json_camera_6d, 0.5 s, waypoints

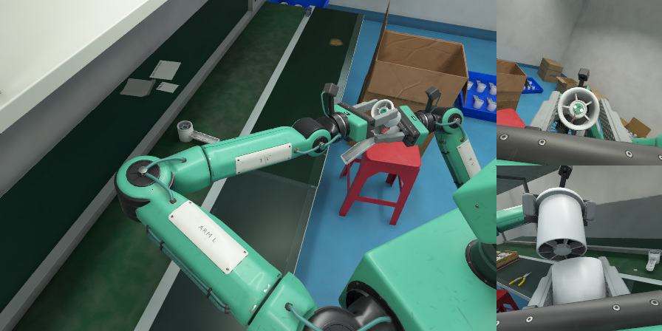R 330 -92 881, -97 16 -17, -23 -74 63, 54. L 326 -137 815, 90 -35 28, 43 49 -76, 54. Camera 878, 2 -67 -75
{"right": {"position": [0.330, -0.092, 0.881], "rotation": [0.028, -0.649, -0.760, -0.230, -0.744, 0.627], "gripper": 0.054}, "left": {"position": [0.326, -0.137, 0.815], "rotation": [-0.125, -0.798, -0.590, 0.426, 0.494, -0.758], "gripper": 0.054}}

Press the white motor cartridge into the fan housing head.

{"right": {"position": [0.329, -0.092, 0.854], "rotation": [-0.256, -0.521, -0.815, -0.362, -0.729, 0.580], "gripper": 0.044}, "left": {"position": [0.294, -0.117, 0.796], "rotation": [-0.418, -0.644, -0.641, 0.463, 0.455, -0.760], "gripper": 0.045}}
